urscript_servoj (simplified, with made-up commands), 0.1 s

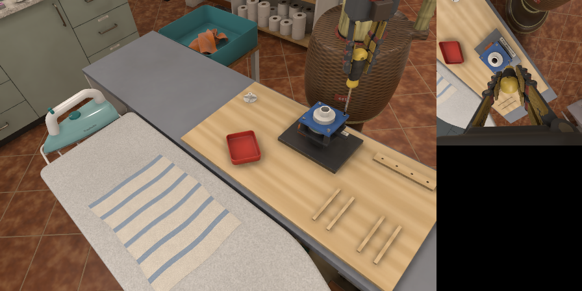R joints -2 -6 24 99 0 63 -31, 503 23 287, -1 1 -100, -54 84 1, 31. Torso joints 247. Camera 1192 33 747, -56 -35 -75, -41 90 -12
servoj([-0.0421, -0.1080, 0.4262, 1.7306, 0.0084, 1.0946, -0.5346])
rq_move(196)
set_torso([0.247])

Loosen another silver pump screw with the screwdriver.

servoj([-0.0426, -0.1038, 0.4269, 1.7282, 0.0033, 1.0959, -1.0989])
rq_move(213)
